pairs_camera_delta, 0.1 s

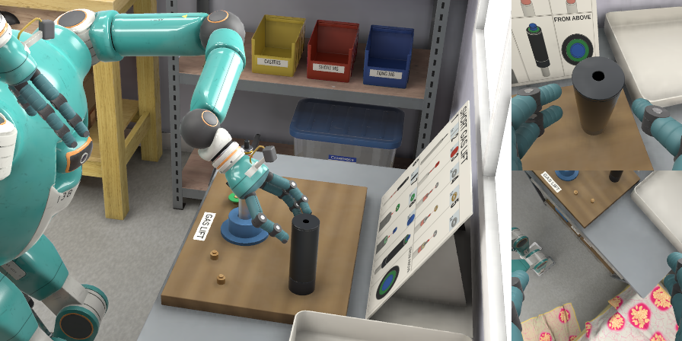R -302 -75 1260, 38 69 61, 62 30 -72, 126, tips 0 -75 146, 12 74 147, -12 74 147. L 64 93 1532, 70 72 3, -44 45 -78, 66, tips 0 43 146, 12 -41 147, -12 -41 147. Base. Camera 1040, 2 -85 -52

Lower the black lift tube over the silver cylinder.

R: position x=+0 y=+0 z=+0 | L: position x=+10 y=+11 z=+0 rotation rx=+0.2 ry=-0.1 rz=-0.2 grip=+1 thumb thumb_x=+0 thumb_y=+0 thumb_z=+0 index index_x=+0 index_y=-1 index_z=+0 middle middle_x=+0 middle_y=-1 middle_z=+0
